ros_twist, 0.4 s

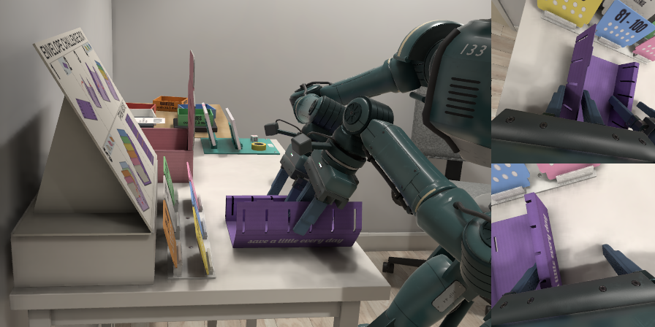R 407 -96 18, 43 -1 -90, 0 -100 1, 107. L 407 98 62, 42 -21 -88, 1 -97 23, 31. Base. Camera 630 999 414, -13 -95 -27, -99 13 4

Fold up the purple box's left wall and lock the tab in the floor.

right_twist: {linear: {x: 0.000, y: 0.000, z: 0.000}, angular: {x: 0.00, y: 0.00, z: 0.00}}
right_gripper: {position: 0.108}
left_twist: {linear: {x: 0.000, y: 0.037, z: -0.069}, angular: {x: 0.29, y: 0.00, z: -0.01}}
left_gripper: {position: 0.034}
cmd_vel: {linear: {x: 0.000, y: 0.000}, angular: {z: 0.000}}
